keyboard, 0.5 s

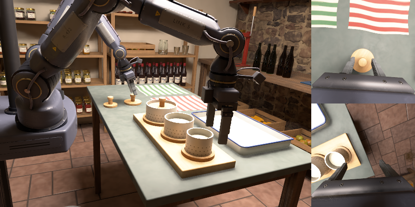R 170 254 588, 0 100 0, 8 0 -100, 98. L -103 349 1286, 32 94 13, 37 0 -93, 50. Base. Camera 417, 1 31 95, 100 -5 0

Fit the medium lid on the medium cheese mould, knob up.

L> f24 x40
